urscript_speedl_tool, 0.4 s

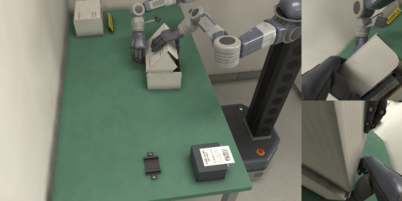R -57 967 1237, 0 100 0, 4 0 -100, 60, tips 15 10 124, 21 85 126, 4 85 125, -12 85 122, -27 87 109. L 62 859 1160, -15 99 1, 98 15 -11, 96, tips 15 13 122, 21 -107 124, 4 -106 125, -13 -107 122, -28 -104 102. Base. Camera 1019, -1 72 69, 100 1 0

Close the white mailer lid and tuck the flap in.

speedl(in_tool([0.000, 0.000, 0.000, 0.00, 0.00, 0.00]), a=5) # right
rq_move(95) # right
set_thumb([0.000, 0.000, 0.000]) # right
set_index([0.000, 0.000, 0.000]) # right
set_middle([0.000, 0.000, 0.000]) # right
set_ring([0.000, 0.000, 0.000]) # right
set_little([0.000, 0.000, 0.000]) # right
speedl(in_tool([0.001, -0.004, 0.004, -0.05, 0.01, 0.00]), a=5) # left
rq_move(0) # left
set_thumb([0.002, -0.007, 0.002]) # left
set_index([0.003, 0.001, -0.001]) # left
set_middle([0.000, 0.000, 0.000]) # left
set_ring([0.000, 0.000, 0.000]) # left
set_little([0.000, 0.000, 0.000]) # left
set_base([0.000, 0.000, 0.000])
